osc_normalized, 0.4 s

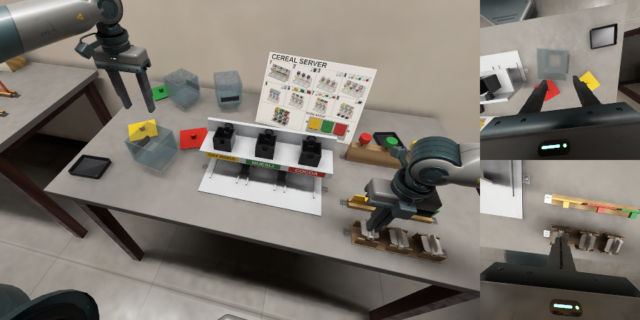R 485 -253 68, 0 0 -100, 1 -100 0, 2. L 620 451 233, 0 0 -100, -1 100 0, 66. Base. Camera 132 20 641, 64 16 -75, 24 -97 0

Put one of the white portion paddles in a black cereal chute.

[0.126, 0.432, 0.366, 0.000, 0.000, 0.000, 0.99, -0.002, -0.002, 0.002, 0.000, 0.000, 0.000, -0.04, 0.000, 0.000, 0.000]
